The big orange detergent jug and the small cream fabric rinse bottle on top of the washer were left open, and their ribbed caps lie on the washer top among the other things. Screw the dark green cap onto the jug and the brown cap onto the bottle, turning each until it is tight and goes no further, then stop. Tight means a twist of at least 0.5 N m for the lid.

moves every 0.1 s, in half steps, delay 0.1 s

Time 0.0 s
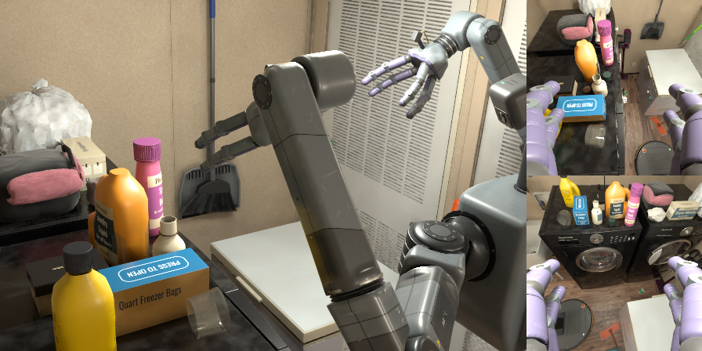C522 R584588612427564476462492592151t522413676i522587676m478587676r478413676e701630629 L497588497461564567588506546151t522588676i522412676m478412676r478588676e551634401

hold
R500494500 L500494500
R500480500e500482500 L500480500e500480500
R500464500e500464500 L500464500e500464500
R502456500e500456500 L502456500e500456500
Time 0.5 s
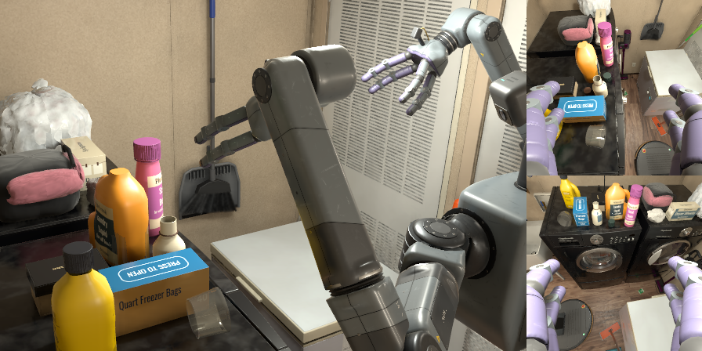C522 R583583612427564476462492592151t522413676i522587676m478587676r478413676e700625629 L497583497461564567588506546151t522588676i522412676m478412676r478588676e550629401

R502456500e498458500 L502456500e498458500
R502460500e500460500 L502462500e502462500
R500474500e506472499 L500476500e506472499
hold
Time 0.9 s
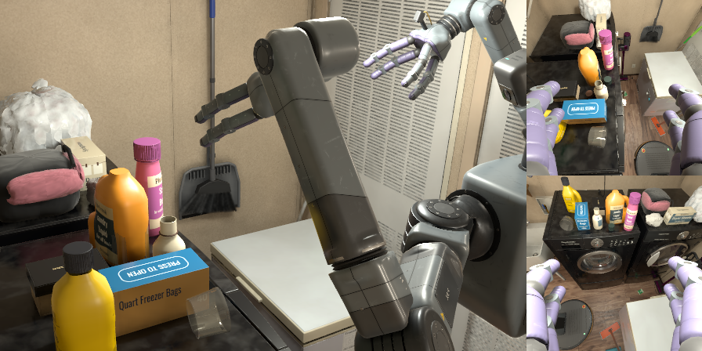C522 R584575611427564476462492592151t522413676i522587676m478587676r478413676e701617629 L497575497461564567588506546151t522588676i522412676m478412676r478588676e551621401

L500498500
hold
hold
hold
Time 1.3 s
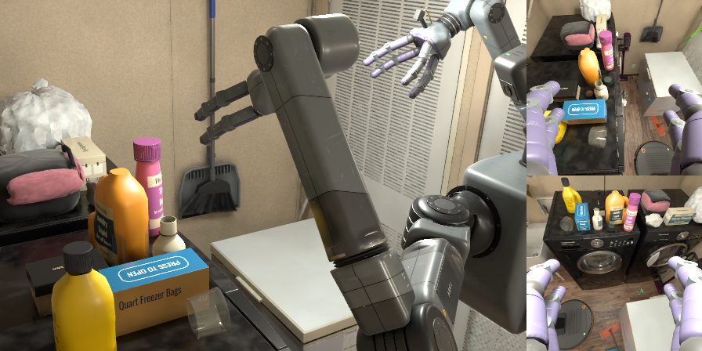C522 R584575612427564476462492592151t522413676i522587676m478587676r478413676e701617629 L497575497461564567588506546151t522588676i522412676m478412676r478588676e551621400

R491506496t500507500i500494500m500494500r500506500 L496504507504490491500t500493500i500507500m500507500r500493500
R475516492499500502500t500512500i500488500m500488500r500512500 L489508515509480479500t500488500i500512500m500512500r500488500
R453528484497500505500t500511500i500489500m500489500r500511500 L480516529516464463500t500489500i500512500m500512500r500488500
R433538479496500507500t500508500i500489500m500489500r500511500 L473522541520448448500t500492500i500511500m500511500r500489500
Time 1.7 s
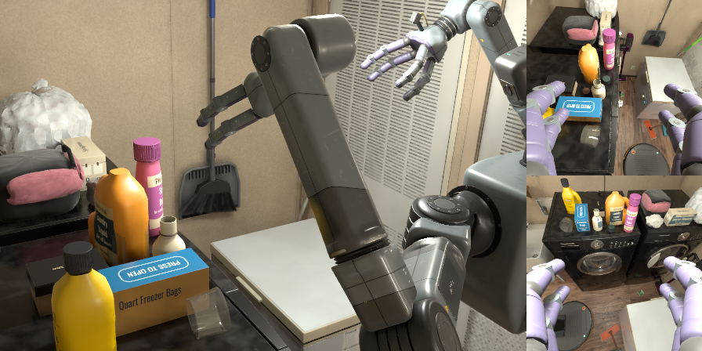C522 R578578609426562475462493592133t522424676i522576676m478576676r478424676e699619629 L495577500461565565579488560134t522577676i522424676m478424676r478576676e552617400

R421546478496502509500t500505500i500489500m500489500r500511500 L467526549523436441500t500494500i500511500m500511500r500489500
R416550477494502510500t500505500i500489500m500489500r500511500 L463528552526430438500t500495500i500511500m500511500r500489500
R418550474494502510500t500506500i500489500m500489500r500511500 L465528552527428440500t500494500i500511500m500511500r500489500
R419548472494502510500t500507500i500489500m500489500r500511500 L467528549527426442500t500493500i500511500m500511500r500489500
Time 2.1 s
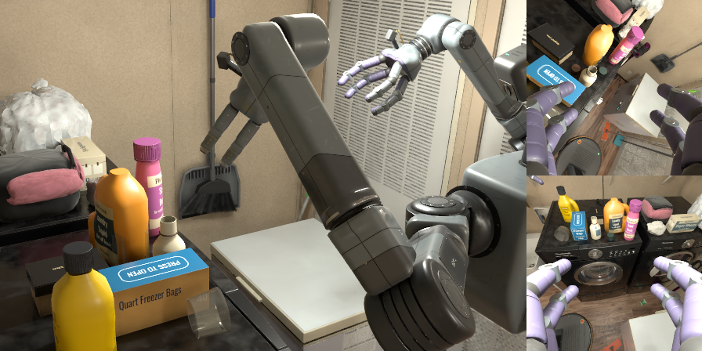C522 R560589604422556473464494593113t522431676i522564676m478564676r478436676e691625630 L487584512462573557525449582113t522569676i522437676m478437676r478563676e552602402

R419548472496502509500t500508500i500489500m500489500r500511500 L467528549528424444500t500492500i500511500m500511500r500489500
R419550472496500509500t500508500i500489500m500489500r500511500 L467528551526424444500t500491500i500512500m500512500r500488500
R418550474495500512500t500509500i500489500m500489500r500511500e464530496 L467528551526422446500t500491500i500512500m500512500r500488500
R416550477495502512500t500509500i500489500m500489500r500511500 L465528552527420450500t500491500i500512500m500512500r500488500
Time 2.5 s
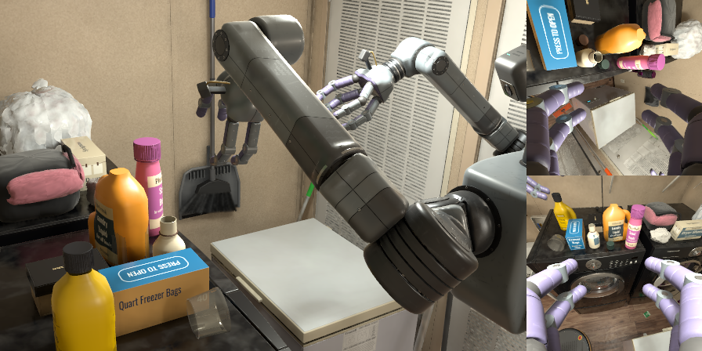C522 R541600598418550471464495593090t522441676i522550676m478550676r478450676e682631630 L480590523464579549453439564088t522558676i522451676m478451676r478549676e551585408

R418548474494502510500t500509500i500488500m500488500r500512500 L466528553526418453500t500491500i500512500m500512500r500488500
R419548472494502510500t500509500i500488500m500488500r500512500 L467526551526416455500t500491500i500512500m500512500r500488500e500418551
R418550474494502510500t500511500i500495500m500495500r500505500 L467526551525416457500t500489500i500506500m500506500r500494500e502418559
R418550474494502510500t500512500i500494500m500494500r500506500 L467526549525416457500t500488500i500505500m500505500r500495500e497422566
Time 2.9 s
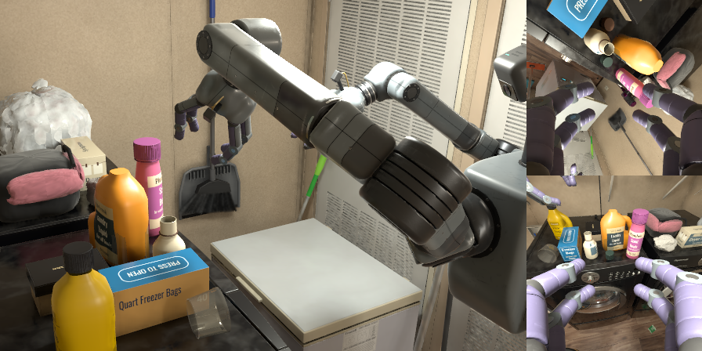C522 R523611592415544470465497594065t522453676i522538676m478538676r478463676e670638628 L472597534464584540409458507063t522546676i522464676m478464676r478536676e550567420

R418550474496502511500t500512500 L467528551525414459500t500488500i500504500m500504500r500496500
R418550474496502511500t500503499i500493499m500493499r500507499 L465528552524412463500t500498499i500505499m500505499r500495499
R418550476494502510500t500510497i500482495m500482495r500518495 L467528549523412466500t500490498i500518496m500518496r500482496
R420546476494502510500t500504499i500496499m500496499r500504499e449526475 L468526549523414468500t500497499i500503499m500503499r500497499e484456578
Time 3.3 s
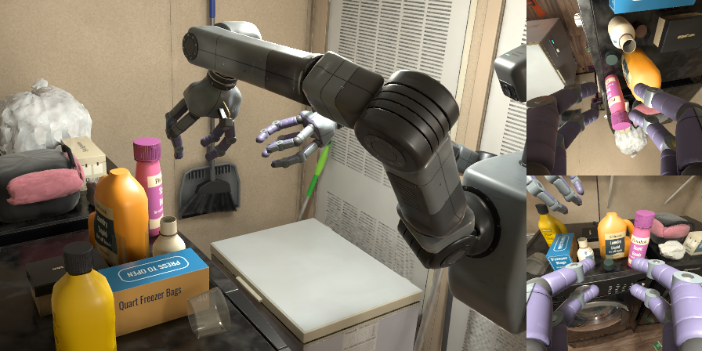C522 R504621586412537469466498594046t522464675i522529675m478529675r478471675e658645623 L465604545466589531419490442046t522536675i522471675m478471675r478529675e549551438

R425546477496504509500t500502501i500505501m500505501r500495501e451524475 L468524549522416472500t500489498i500512497m500512497r500488497e469476567
R425546477496504509500e450526471 L468526545521416474500t500500501i500492502m500492502r500508502e462486565
R424546475496502509500 L466536545518414473500e458490574
R427544476496502507500 L464550546513412470500e450498584
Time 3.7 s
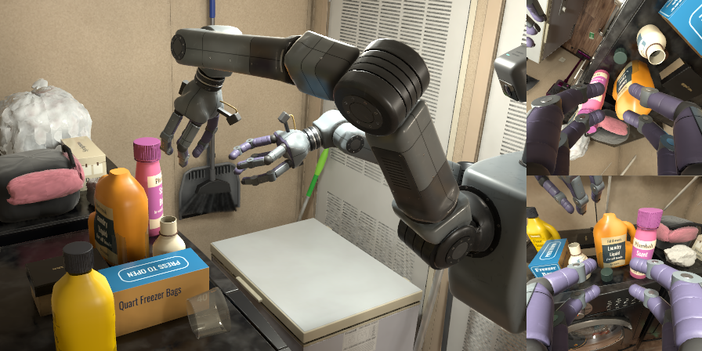C522 R487631580410530469467499594048t522466676i522533676m478533676r478467676e647650617 L458611556468592523473514405040t522531675i522472675m478472675r478528675e541546455

R441536485496502507500 L466572537503428468500e430520578
R461526493 L471592525494452466500e412546560
R479512499499502502500 L476598512488472466500e404566546
R493502498 L480592503484482469500e411576540
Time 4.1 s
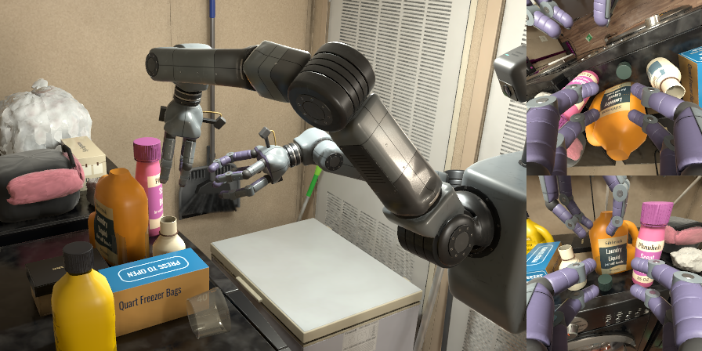C522 R477637578409526469468500595048t522466676i522534676m478534676r478466676e640652612 L452630562487599508517510402044t522532676i522469676m478469676r478531676e523555470

L487572497488488476500e439560535
L493546498492494485500e470532528
L502520500496498493500
hold
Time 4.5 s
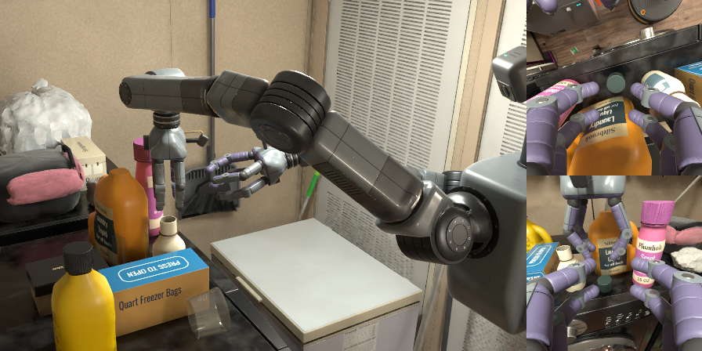C522 R477637578409526469468500595048t522466676i522534676m478534676r478466676e640653612 L449642561500600500524500403044t522532676i522469676m478469676r478531676e514564477

R504498501
hold
L498500499
hold
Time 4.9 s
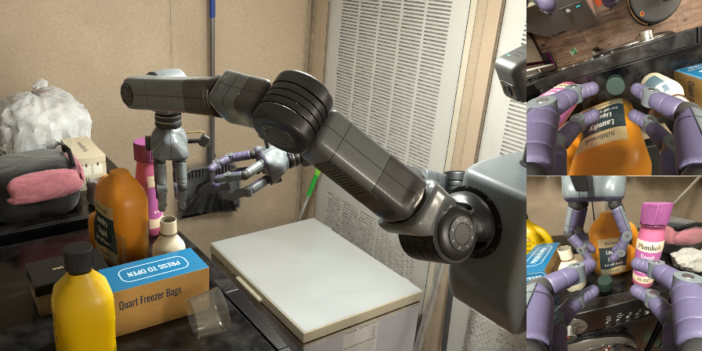C522 R478637578408526469468500595048t522466676i522534676m478534676r478466676e640653612 L450641561500600500524500403044t522532676i522469676m478469676r478531676e514564477

L498500500
R500500500 L500498500
L502498500
hold
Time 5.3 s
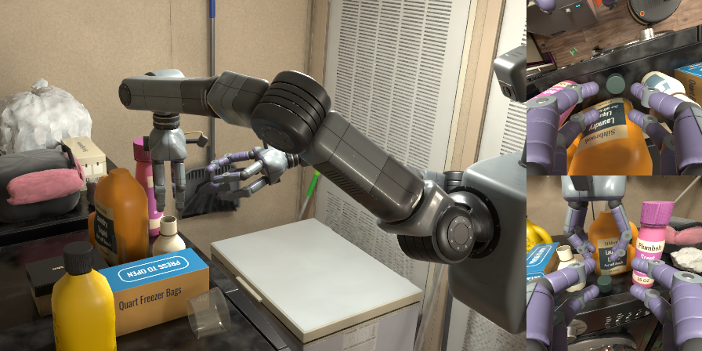C522 R477637578408526469468500595048t522466676i522534676m478534676r478466676e640653612 L449641561500600500524500403044t522532676i522469676m478469676r478531676e514564477

L500500500
R500500500
L500504500
L500516498
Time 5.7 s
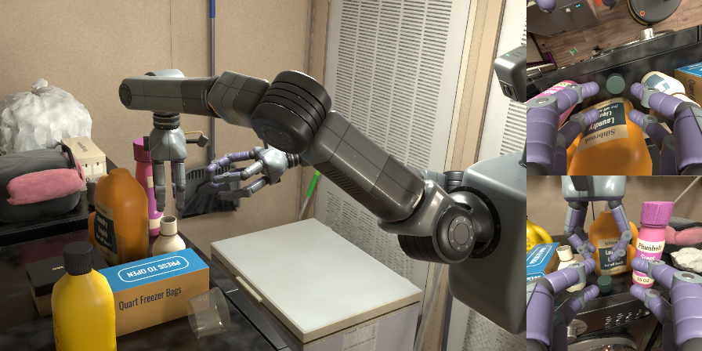C522 R477637578409526469468500595048t522466676i522534676m478534676r478466676e640653612 L449642561500600500524500403044t522532676i522469676m478469676r478531676e514564477

L497532497
L495554495
L494572493
L495580495
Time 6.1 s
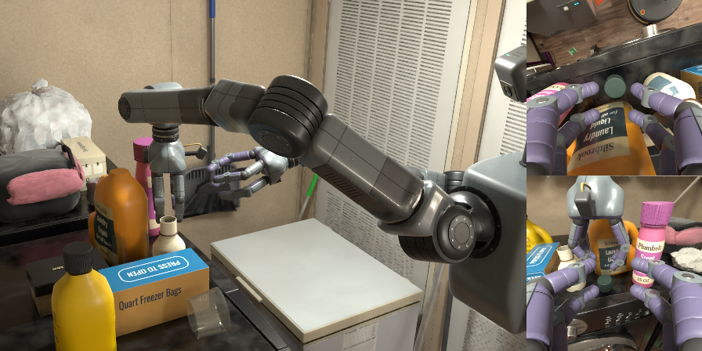C522 R477637578408526469468500595048t522466676i522534676m478534676r478466676e640653612 L448653560500600500524500403044t522532676i522469676m478469676r478531676e512567477

L495576497
L498560499
L502544500
L502532500
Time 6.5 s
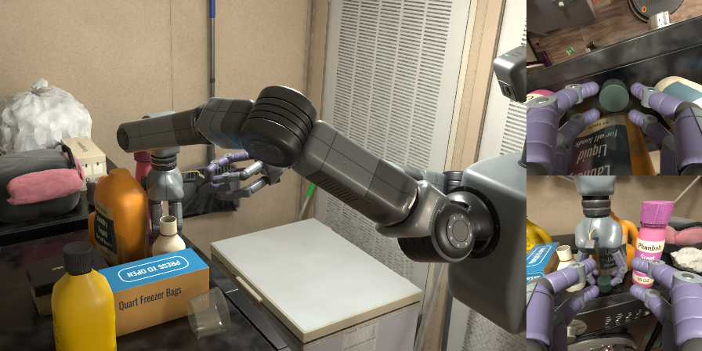C522 R477637578409526469468500595048t522466676i522534676m478534676r478466676e640653612 L447667559500600500524500403044t522532676i522469676m478469676r478531676e509571478

L502524500
L502512500
hold
hold
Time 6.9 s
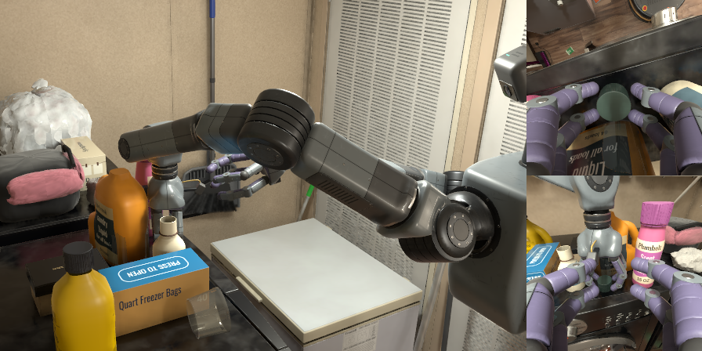C522 R477637578408526469468500595048t522466676i522534676m478534676r478466676e640653612 L448671559500600500524500403044t522532676i522469676m478469676r478531676e508572478

Lt500494500i500505500m500505500r500495500
Lt500490500
Lt500495500i500505500m500505500r500495500
Lt500496500i500505500m500505500r500495500
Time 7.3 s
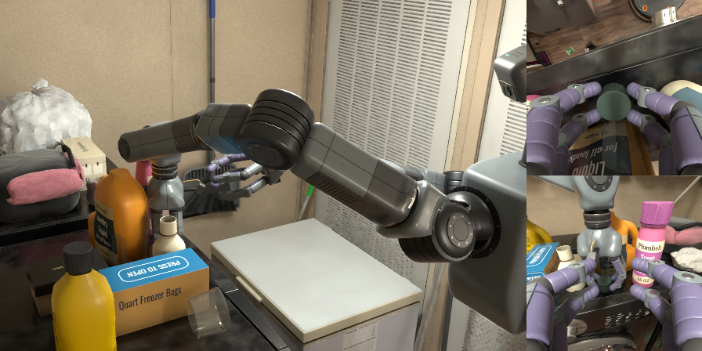C522 R477637578408526469468500595048t522466676i522534676m478534676r478466676e640653612 L448670559500600500524500403032t522524676i522473676m478473676r478527676e508572478

Lt500498500i500505500m500505500r500495500
Lt500495498i500506498m500506498r500494498
Lt500489496i500514495m500514495r500486495
Lt500487496i500516494m500516494r500484494
Lt500489497
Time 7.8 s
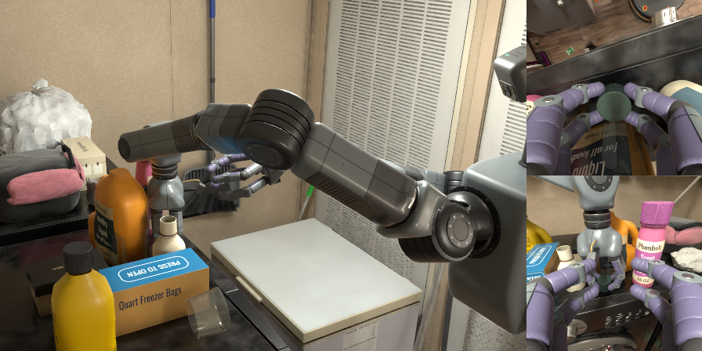C522 R477637578408526469468500595048t522466676i522534676m478534676r478466676e640653612 L448671559500600500524500403024t522521675i522478675m478478675r478522675e508572478

Lr500487495
Lt500492497i500512496m500512496r500489496
Lt500493498i500511497m500510497r500491497
Lt500494498i500510497m500509497
Li500509497m500508498r500492498
Lt499495498i500508497m500507498r500493498
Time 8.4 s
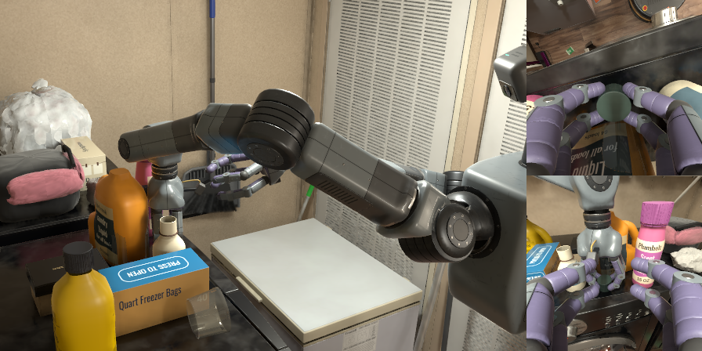C522 R477637578408526469468500595048t522466676i522534676m478534676r478466676e640653612 L448671559500600500524500403023t523520675i522478675m478478675r478521675e508572478

L502498501i500507498r500494498
L504498501m500506498
hold
Li500508498m500507498
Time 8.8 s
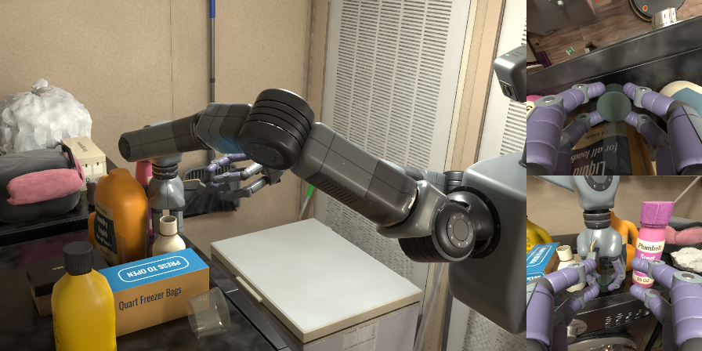C522 R477637578408526469468500595048t522466676i522534676m478534676r478466676e640653612 L448670559500600500524500403024t522521675i522478675m478478675r478522675e508572478

Lm500508498r500493498
Lt500494498i500509497
L500490500
L502474501i500508497m500507498
L505446503t500495498r500494498
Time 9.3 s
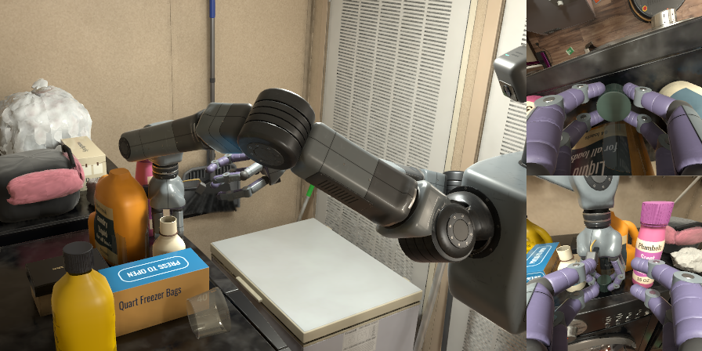C522 R477637578409526469468500595048t522466676i522534676m478534676r478466676e640653612 L448669559500600500524500403024t522521675i522478675m478478675r478522675e509571477

L507420504
L510402506500502500500e517476492
L509394504500506502500e517476492
L507392502501514506500t500493498i500509497m500509497r500492497
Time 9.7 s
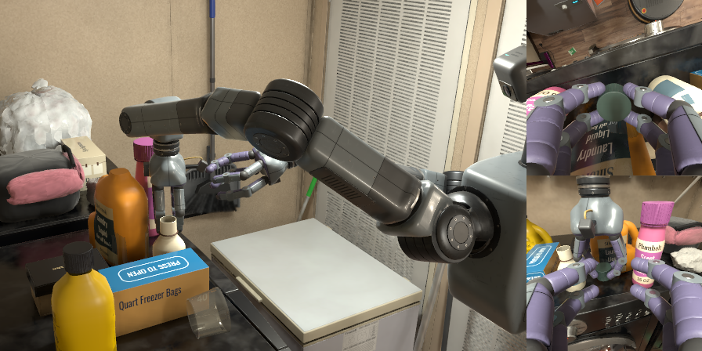C522 R477637578408526469468500595048t522466676i522534676m478534676r478466676e640653612 L449650560499600501522501403024t522521675i522478675m478478675r478522675e513565475

L505392503505528511500i500510497r500491497
L502392501506542517500
L501392498506552523500i500509497
L488396495502564526500m500508498r500492498
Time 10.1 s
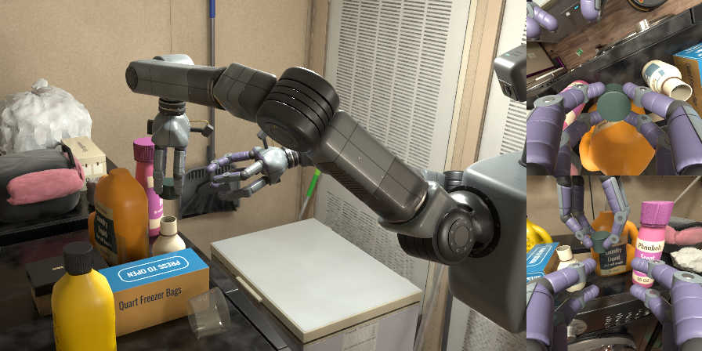C522 R477637578409526469468500595048t522466676i522534676m478534676r478466676e640653612 L450626561489599506497506400023t522521675i522478675m478478675r478522675e519560468

L471400492496576526500
L455412494489582521500t500494498i500508498m500507498r500493498e481524496
L441424494486582518500t500495498i500507498r500494498e457548510
L432450490486570510500m500506498e458544529
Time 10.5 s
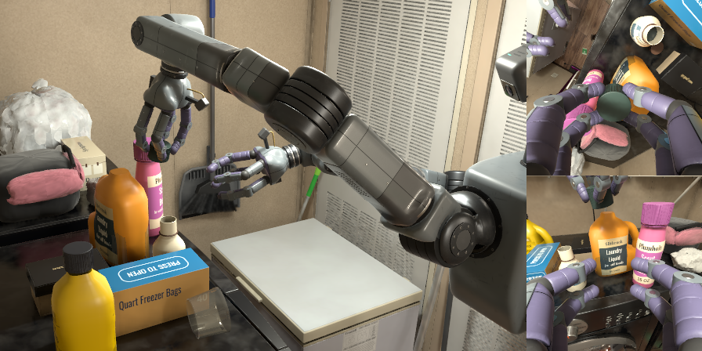C522 R478636578408526469468500595048t522466676i522534676m478534676r478466676e640653612 L443604560477597513441497419024t523521675i522478675m478478675r478522675e515565467

L434476489489548496500e471524552
L442492491491534488500
L451494493491530488500i500508498m500507498
L460496497493524487500
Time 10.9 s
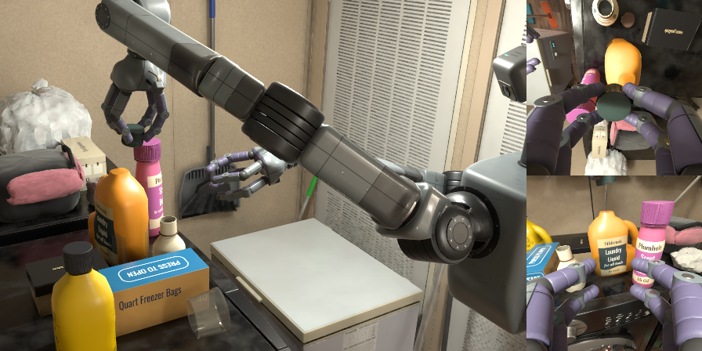C522 R477637578409526469468500595048t522466676i522534676m478534676r478466676e640653612 L428599557486598513416495446024t523521675i522477675m478478675r478522675e510569482

L467500498495518489500
L479502499499510494500
hold
L499498496500500500500
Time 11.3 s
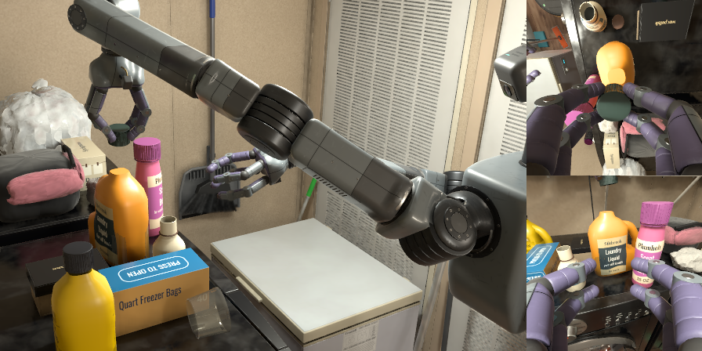C522 R477637578408526469468500595048t522466676i522534676m478534676r478466676e640653612 L423599557495599511410500457024t523521675i522478675m478478675r478522675e508574494

hold
hold
hold
hold
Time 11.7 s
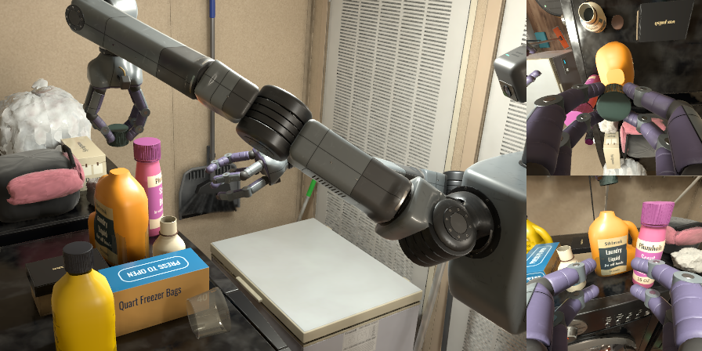C522 R477637578408526469468500595048t522466676i522534676m478534676r478466676e640653612 L423599556495599511410500457024t523521675i522478675m478478675r478522675e508574494

L499502502
L498502500
L500500500
hold
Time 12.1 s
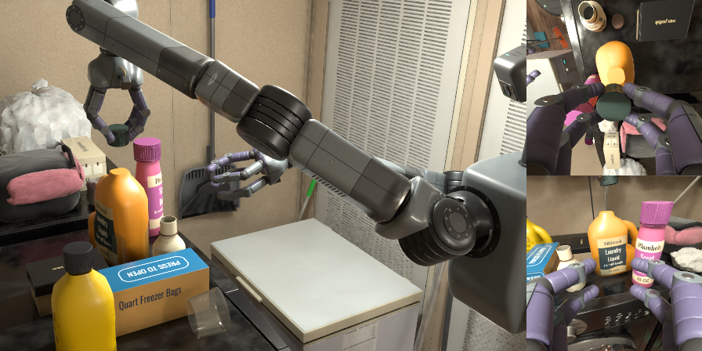C522 R477637578409526469468500595048t522466676i522534676m478534676r478466676e640653612 L422599557495599511410500456024t523521675i522478675m478478675r478522675e508574495

hold
hold
L502508493
L503516485
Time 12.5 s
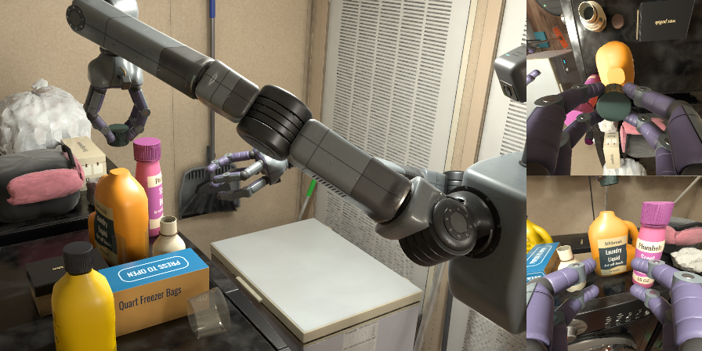C522 R477637578408526469468500595048t522466676i522534676m478534676r478466676e640653612 L423599557495599511410500457024t523521675i522478675m478478675r478522675e508574493

L506522480
L506524482
L504520489
L503514497
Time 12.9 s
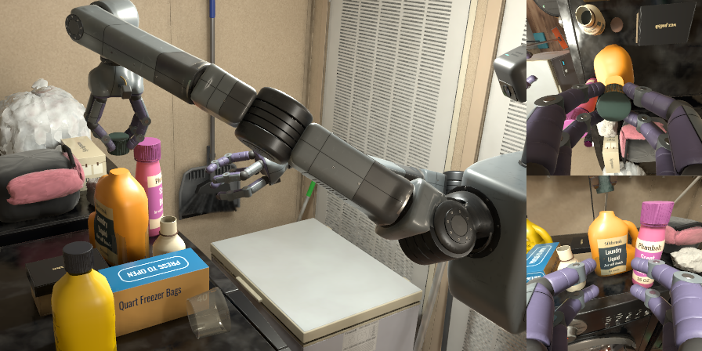C522 R477637578409526469468500595048t522466676i522534676m478534676r478466676e640653612 L423605553495599511410500456024t523521675i522478675m478478675r478522675e507573485

L501510504500490500500
L498506509501480498500
L498502509501472496500
L499502504501466496500
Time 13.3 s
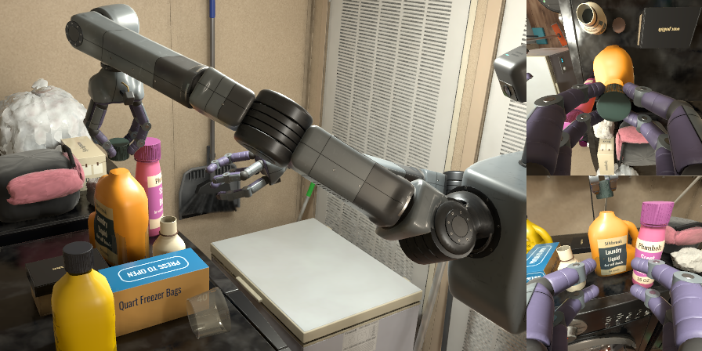C522 R477637578408526469468500595048t522466676i522534676m478534676r478466676e640653612 L423606554495599511415501447024t523521675i522478675m478478675r478522675e507573486

L499502504499464496500
L499502506497464495500t499494498i501509497m501507498r501493498
L500504508494464493500i501509497m501507498r501493498
L500504508492464492500i501509497m501508498r501493498
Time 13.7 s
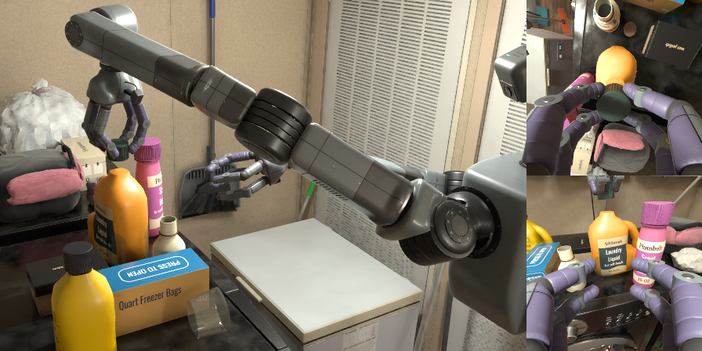C522 R477637577408526469468500595048t522466676i522534676m478534676r478466676e640653612 L423607554496600508433503426024t522521675i522478675m478478675r478522675e507574490

L500504508490462492500i501509497m501508497r501493498
L499506506490464494500
L501504506493480498500i501508497m501507497r501493498
L503500503t500493498i501508497m501507497r501492497
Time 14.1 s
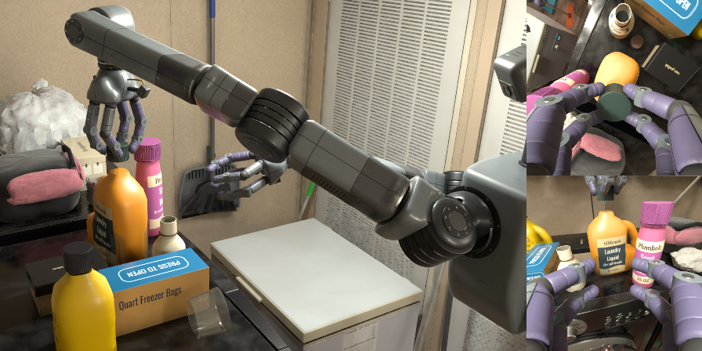C522 R477637578408526469468500595048t522466676i522534676m478534676r478466676e640653612 L423608554500600500455500411024t522521675i522478675m478479675r478522675e507577500

L503498503500500500500i501509497m501508497r501491497
Lt500492497i501509497m501509497r501490497
Li501509497m501508497r501490497
Li501509497m501508497r501490497
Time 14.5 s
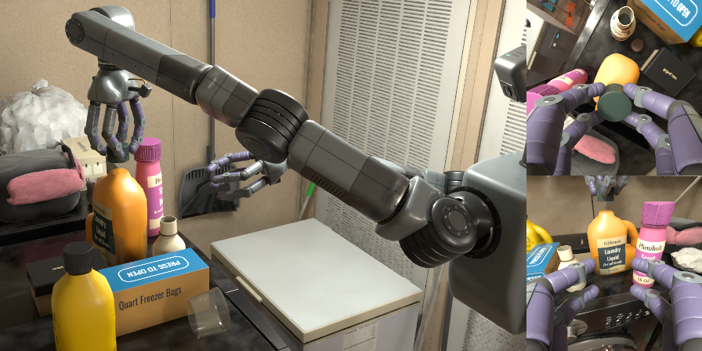C522 R477637577408526469468500595048t522466676i522534676m478534676r478466676e640653612 L423608554500600499456500410023t522521675i522478675m478479675r478522675e507577500

Li501510497m501508498r501490497
Lt499491497i501510496m501509497r501489496
L499504504i501511496m501509497r501489496
L499514504i501510496m501509497r501489496
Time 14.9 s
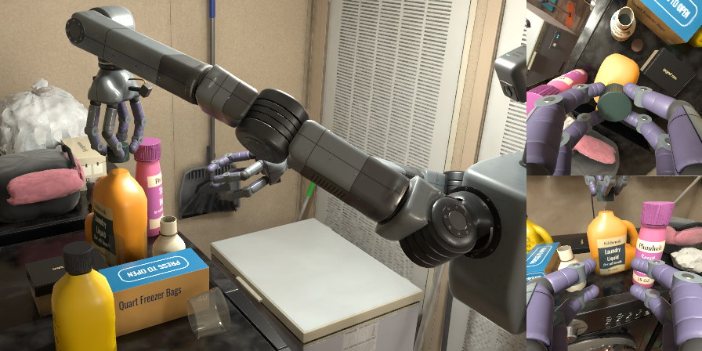C522 R477637578408526469468500595048t522466676i522534676m478534676r478466676e640653612 L423608554500600499456500410023t522521675i522479675m478479675r478522675e507577500

L500522502i501510497m501509497r501489497
L499526502
L499522504t500495498i501506498m501505498r501494498
Lt500499500i500501500m500501500r500499500
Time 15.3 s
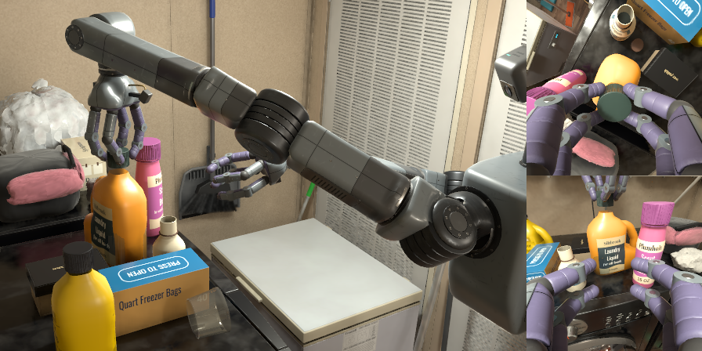C522 R477637578408526469468500595048t522466676i522534676m478534676r478466676e640653612 L423613554500600499456499410023t522521675i522479675m478479675r478522675e507576496

Lt500501500i500499500m500499500r500501500
Lt500502500i500497500m500497500r500502500
Lt500503500i500496500m500495500r500503500
Lt500506500i500492500m500492500r500506500
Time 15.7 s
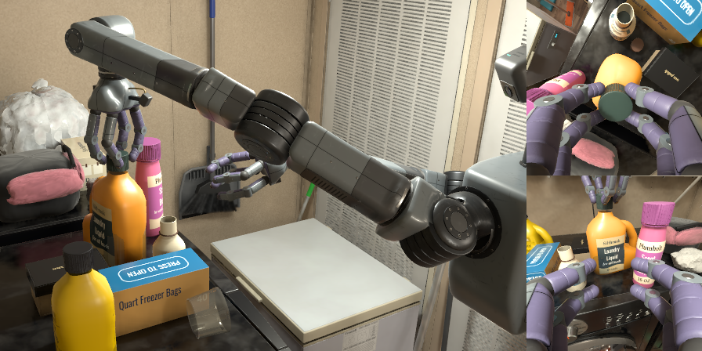C522 R477637577408526469468500595048t522466676i522534676m478534676r478466676e640653612 L423613553500600499456499410029t523525676i522477675m478477675r478526675e507576496

Lt499516500i500484501m500484501r500516500
Lt499521500i500482501m500482501r500521500
Lt499520499m500486501r500519499
Lt500511499m500492500r500511499
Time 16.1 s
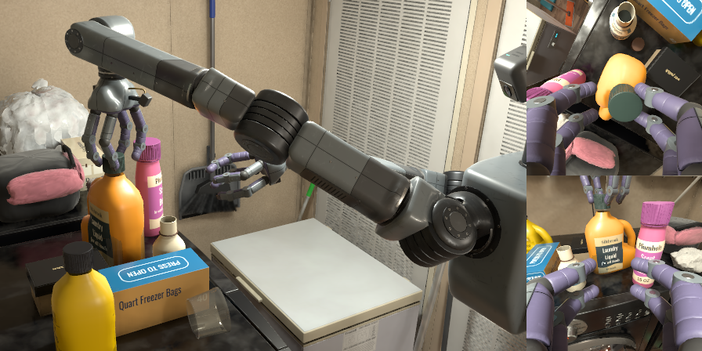C522 R477637578408526469468500595048t522466676i522534676m478534676r478466676e640653612 L423613554500600500456500410065t522545676i522460676m478461676r478545676e507576496

Lt500499500i500497500r500499500
Lt500494501r500494501
L501500498t500494501
R500500500
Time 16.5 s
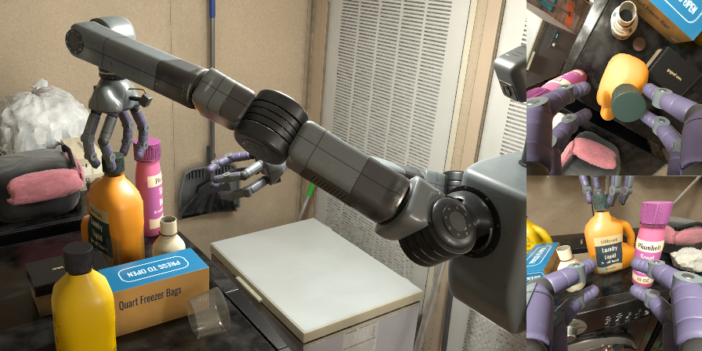C522 R477637578408526469468500595048t522466676i522534676m478534676r478466676e640653612 L423613555500600500456500410071t522547676i522456676m478456676r478547676e507576495

hold
R500500502
hold
hold
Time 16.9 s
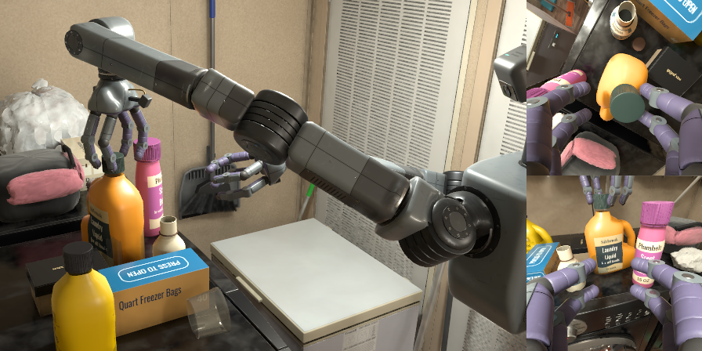C522 R477637578409526469468500595048t522466676i522534676m478534676r478466676e640653612 L423614554500600500456500410070t522545676i522456676m478456676r478545676e507576495

L502498500
hold
hold
L501498498
hold
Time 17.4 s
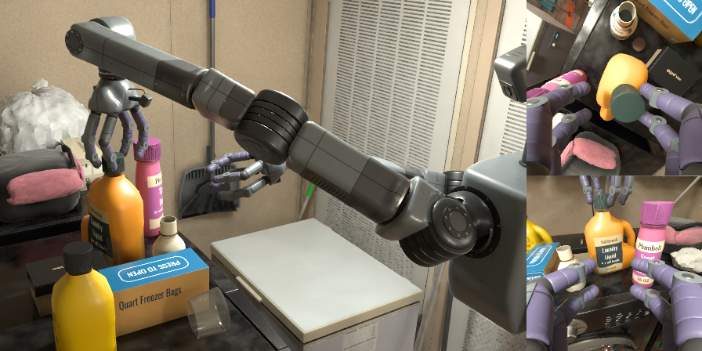C522 R477637578408526469468500595048t522466676i522534676m478534676r478466676e640653612 L423613554500600500456500410070t522545676i522456676m478456676r478545676e507576495

hold
hold
L499504494500504500500t500507500i500492500m500492500r500507500
L495510489499508502500t500515500i500483500m500484500r500516500
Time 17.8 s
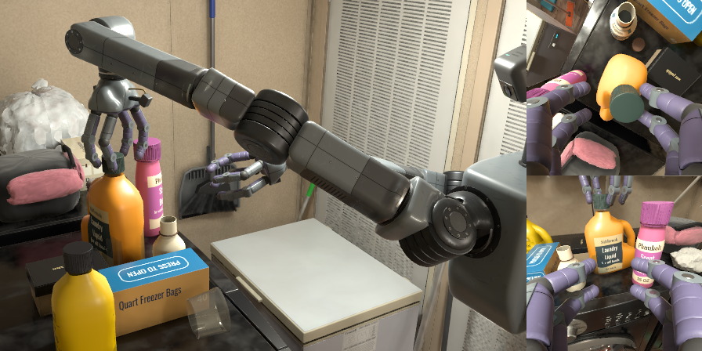C522 R477637578408526469468500595048t522466676i522534676m478534676r478466676e640653612 L423614554500600500454500411073t522546676i522455676m478454676r478546676e507576495

L492516485497512503500t500520500i500479500m500479500r500521500
L492522485497516503500
L493528489497518503500
L496532493497518503500e493506481
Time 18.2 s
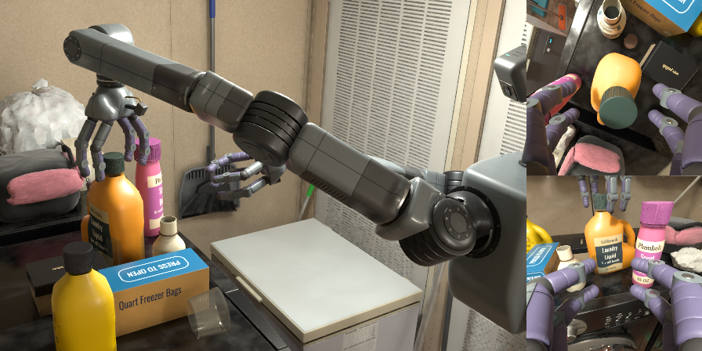C522 R477637578409526469468500595048t522466676i522534676m478534676r478466676e640653612 L421619551498600497445496417112t522566676i522435676m478434676r478566676e506576491

L500534498495518503500e495506481
L502536501495520503500
L503536503497520503500
L504536501497518503500
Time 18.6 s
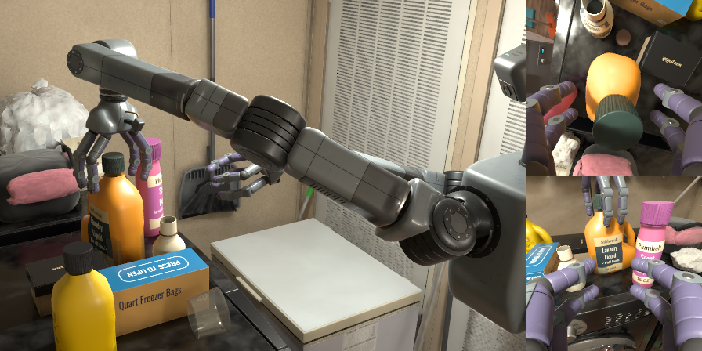C522 R477637578409526469468500595048t522466676i522534676m478534676r478466676e640653612 L421627551495600494433492426113t522566676i522434676m478434676r478567676e505577487

L502532500497516503500
L502526500497512503500
L502514500499506502500
hold
